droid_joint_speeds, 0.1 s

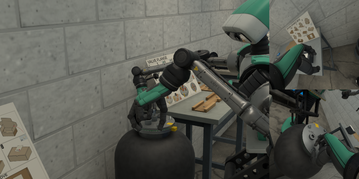R joints 93 35 -101 50 -52 97 59, 536 -245 33, 0 0 -100, -69 72 0, 11, tips 16 29 106, 18 67 108, 6 45 64, -10 41 56, -22 41 51. L joints 135 114 -96 137 81 -90 31, 340 399 231, 0 -1 -100, -99 -17 1, 44, tips 15 -17 125, 24 -76 125, 6 -77 125, -10 -40 66, -22 -39 60. Torso joints 251. Base. Camera 90 1215 567, 33 -91 -26, -94 -33 -3

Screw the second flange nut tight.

[0.07, -0.52, -0.24, -0.33, -0.66, 0.60, -1.72, 0.86, 0.000, 0.000, 0.000, 0.000, 0.000, 0.000, 0.000, 0.000, 0.000, 0.000, 0.000, 0.000, 0.010, -0.013, 0.035, 0.00, -0.01, 0.00, 0.00, 0.00, 0.00, 0.01, 0.54, 0.000, 0.000, 0.000, 0.000, 0.000, 0.000, 0.000, 0.000, 0.000, 0.000, 0.000, 0.000, 0.000, 0.000, 0.000, 0.000, 0.000, 0.000, 0.00]
